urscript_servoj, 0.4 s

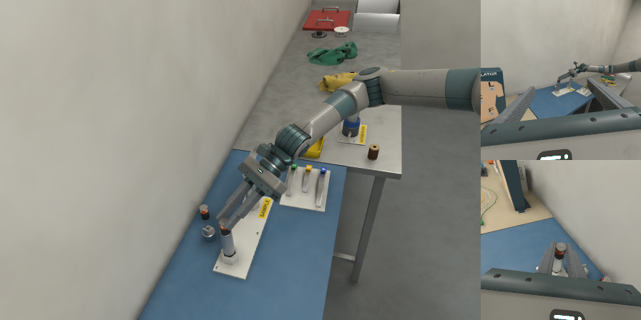R joints 54 52 -67 108 -128 34 18, 709 -167 170, 64 56 -53, 66 -75 0, 24. L joints -9 34 51 130 -60 80 -19, 395 353 368, 53 -84 -7, -80 -53 29, 128. Torso joints 760. Base. Camera 553 353 835, 14 -74 -66, -99 -11 -9
servoj([0.9424, 0.9071, -1.1666, 1.8910, -2.2351, 0.5891, 0.3229]) # right
rq_move(207) # right
servoj([-0.1550, 0.6019, 0.8863, 2.2774, -1.0425, 1.3996, -0.3297]) # left
rq_move(0) # left
set_torso([0.760])
set_base([0.000, 0.000, 0.0000])

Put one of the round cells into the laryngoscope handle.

servoj([0.9233, 0.9008, -1.1672, 1.8772, -2.2476, 0.5731, 0.3165]) # right
rq_move(255) # right
set_base([0.000, 0.000, 0.0003])
